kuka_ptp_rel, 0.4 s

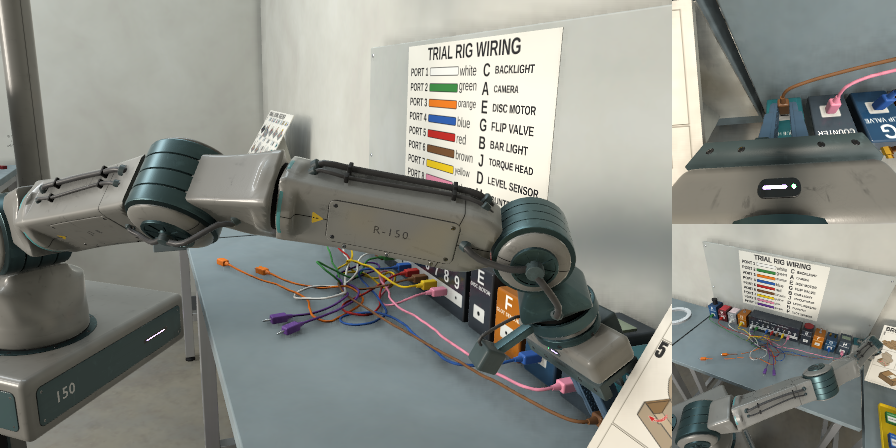R joints 22 72 52 42 -32 55 -34, 849 -2 899, 39 32 -86, -62 78 1, 15. Torso joints 474. Base. Camera 768 -618 1237, -33 91 -24, 94 34 0

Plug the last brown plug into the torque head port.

PTP_REL {A1 -3.02, A2 2.06, A3 -0.19, A4 -6.00, A5 0.07, A6 2.40, A7 -1.00}
GRIP(0.0)
SET_base({forward -0.2, left 0.0, turn_left -0.05})
